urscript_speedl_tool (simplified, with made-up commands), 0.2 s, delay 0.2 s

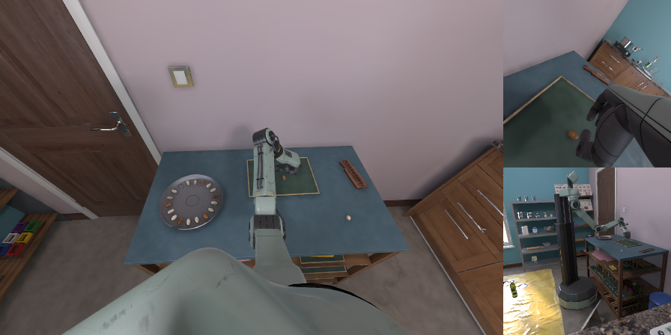R 168 715 580, 0 100 0, 100 0 5, 10, tips 22 36 128, 23 78 131, 8 52 90, -13 48 80. Base. Camera 1602, 0 76 65, 100 0 0

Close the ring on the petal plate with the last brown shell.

speedl(in_tool([0.001, 0.001, 0.037, 0.00, 0.00, 0.00]), a=5)
rq_move(232)
set_thumb([0.000, 0.000, 0.000])
set_index([0.000, 0.000, 0.000])
set_middle([0.000, 0.000, 0.000])
set_ring([0.000, 0.000, 0.000])
set_base([0.000, 0.000, 0.00])
